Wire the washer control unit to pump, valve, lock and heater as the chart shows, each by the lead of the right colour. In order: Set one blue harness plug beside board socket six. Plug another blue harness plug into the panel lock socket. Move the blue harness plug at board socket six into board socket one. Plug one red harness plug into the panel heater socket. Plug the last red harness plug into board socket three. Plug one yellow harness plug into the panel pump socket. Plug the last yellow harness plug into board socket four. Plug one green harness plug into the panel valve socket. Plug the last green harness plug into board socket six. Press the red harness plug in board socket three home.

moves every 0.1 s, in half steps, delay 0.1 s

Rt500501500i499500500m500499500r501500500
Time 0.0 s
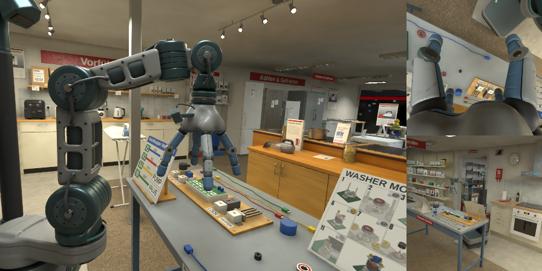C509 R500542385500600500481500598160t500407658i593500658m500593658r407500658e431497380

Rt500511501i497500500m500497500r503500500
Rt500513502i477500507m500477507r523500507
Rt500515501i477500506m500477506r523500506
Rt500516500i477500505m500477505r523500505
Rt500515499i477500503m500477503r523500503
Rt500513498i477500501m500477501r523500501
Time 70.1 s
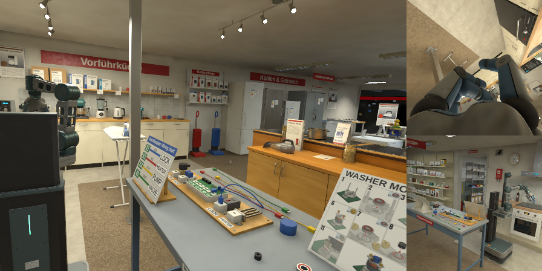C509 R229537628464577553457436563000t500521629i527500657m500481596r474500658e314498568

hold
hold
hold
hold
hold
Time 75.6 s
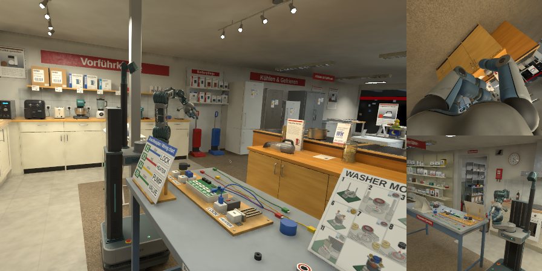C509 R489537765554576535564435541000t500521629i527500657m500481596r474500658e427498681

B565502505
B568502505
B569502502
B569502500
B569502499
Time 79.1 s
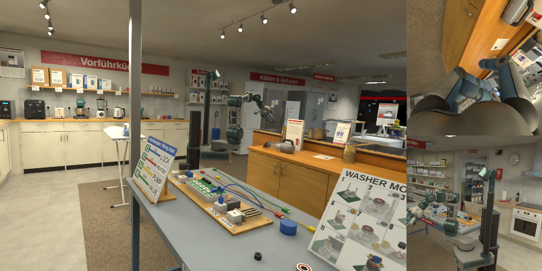C509 R665537759564576504576436504000t500521629i527500657m500481596r474500658e570498716

B571495437
B573494436
B574494435
B574494436
B574495437
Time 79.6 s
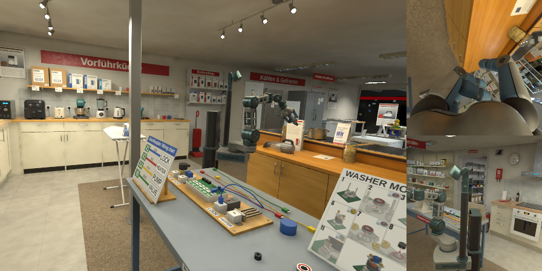C509 R701537719563577487575436485000t500521629i527500657m500481596r474500658e598498702

B575495435
B575494433
B575494433
B574495436
B573495437
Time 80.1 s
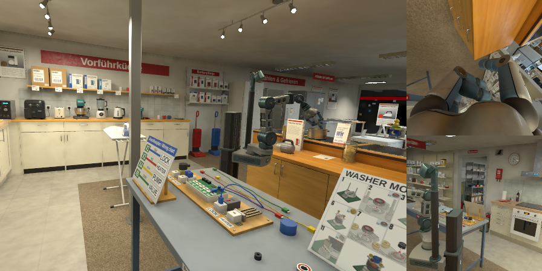C509 R727537670558576472569436466000t500521629i527500657m500481596r474500658e623498680

B572495436
B571495437
B570495440
R500500500 B568495442
B565496445
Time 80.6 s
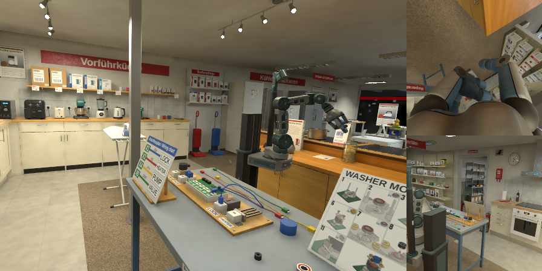C509 R739537618549577458558436450000t500521629i527500657m500481596r474500658e640498653

B563496448
B561497450
B558497452
B554497454
B551498457
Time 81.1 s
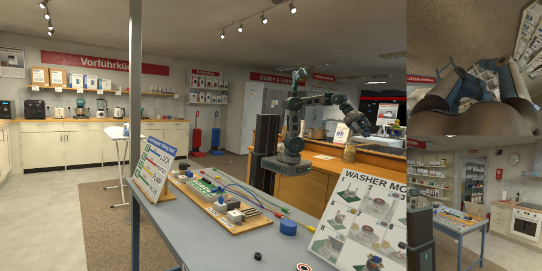C509 R738537573539577449546436439000t500521629i527500657m500481596r474500658e650498628

B548498462
R501500502 B544498464
B541499467
B537499472
B533499474
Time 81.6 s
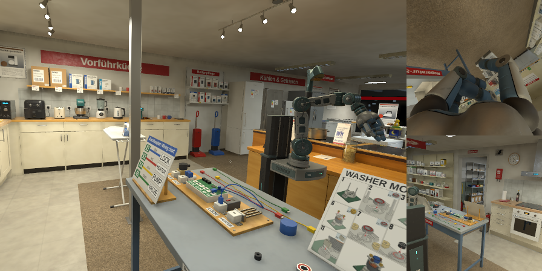C509 R733537542531577444537436433000t500521629i527500657m500481596r474500658e653498609

B528499477
B524500482
R501500502 B520500486
B516500488
B511500491
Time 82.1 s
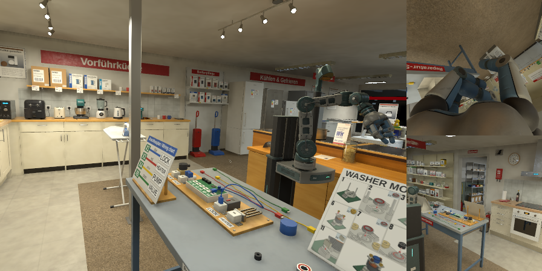C509 R729537526527577442532436430000t500521629i527500657m500481596r474500658e654498599

R501498502 B507500494
B503500495
B501500493
B501500487
B502500478
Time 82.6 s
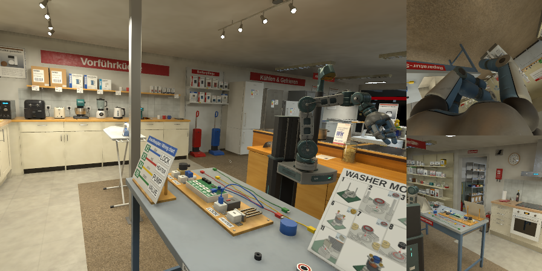C509 R727537523526576441530436430000t500521629i527500657m500481596r474500658e654498597

R499500498 B503500471
R497500499 B504500465
B505500460
B506500454
B507500448
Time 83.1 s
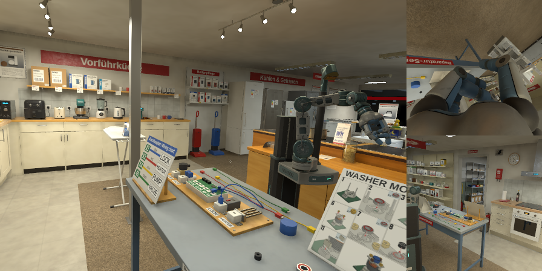C509 R710537514517576438520436426000t500521629i527500657m500481596r474500658e648498598

B507500442
B508500436
R498500501 B509499431
B509499428
B509499425
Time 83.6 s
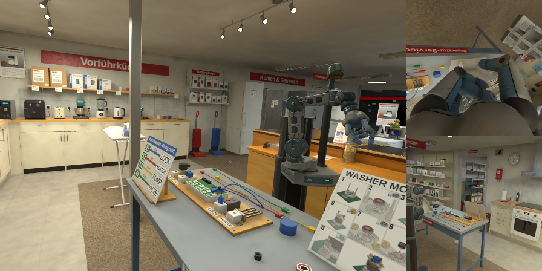C509 R677537505501577436501436423000t500521629i527500657m500481596r474500658e638498602

B510499423
B510499419
B510499418
B510499417
B511499417
